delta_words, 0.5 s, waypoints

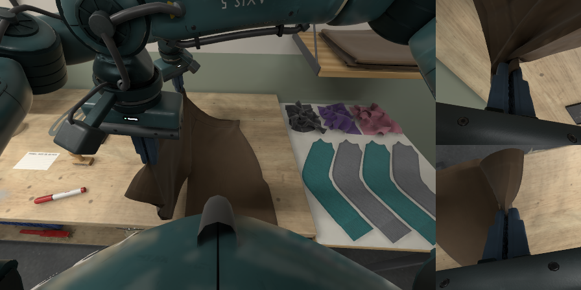R -118 245 186, -13 99 0, -99 -13 0, 3. L -137 343 561, -4 97 23, -78 11 -62, 3. Base. Head 0 49. Camera 1184, 0 76 65, 100 0 0

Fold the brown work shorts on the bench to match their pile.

R right 1 down 3 near 2 tipaway 0 close 3 L down 1 away 2 tipaway 1 ccw 10 tipright 3 close 3 B500500500
